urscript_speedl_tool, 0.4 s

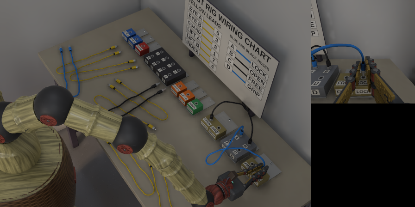R 402 1413 830, 83 13 54, 55 -4 -84, 13. Base. Camera 1502, 1 78 63, 100 -1 0

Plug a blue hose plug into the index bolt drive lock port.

speedl(in_tool([-0.021, 0.001, 0.004, 0.00, 0.02, 0.01]), a=5)
rq_move(254)
set_base([0.000, 0.000, 0.000])
